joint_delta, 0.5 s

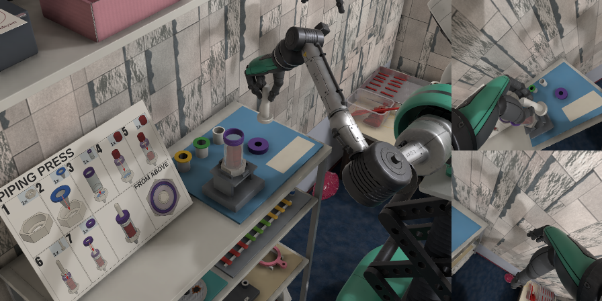R joints 120 38 -74 100 -101 98 -120, 514 -97 323, 0 0 -100, 100 0 0, 96, tips 15 -12 123, 21 106 124, 4 106 125, -13 107 122, -28 104 102. L joints 7 103 31 120 97 -76 33, 444 306 270, 0 -1 -100, -100 8 0, 11, tips 15 -32 124, 24 -58 125, 6 -58 125, -10 -42 56, -22 -41 51. Torso joints 220. Camera -134 1256 1051, 45 -61 -66, -81 -59 -1

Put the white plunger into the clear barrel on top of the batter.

L524498471392440443518489t501489496i499506498m500506498r500500500l501500500
